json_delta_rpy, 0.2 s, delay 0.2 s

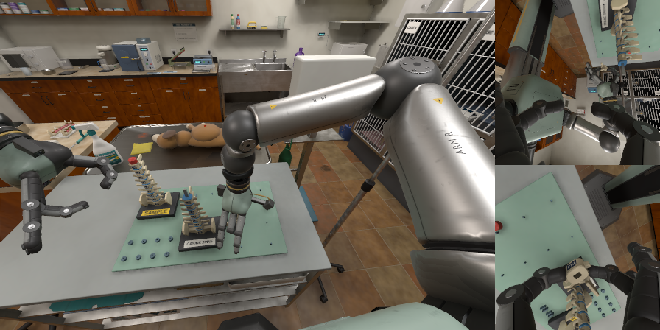R 393 -33 172, -13 5 -99, -87 47 14, 26, tips 0 -23 129, 23 78 145, 0 20 130, -23 80 144. L 388 240 369, -34 -69 -64, 90 -44 0, 34, tips 0 27 129, 23 -103 129, 0 -25 131, -23 -100 131. Base. Camera 137 -13 635, 73 -14 -67, -18 -98 0

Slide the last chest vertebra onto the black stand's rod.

{"right": {"position": {"x": 8.4, "y": 26.1, "z": 34.2}, "rotation": {"roll": -0.2, "pitch": -0.1, "yaw": -20.0}, "grip": 0.09}, "left": {"position": {"x": -0.3, "y": 0.4, "z": 0.0}}}
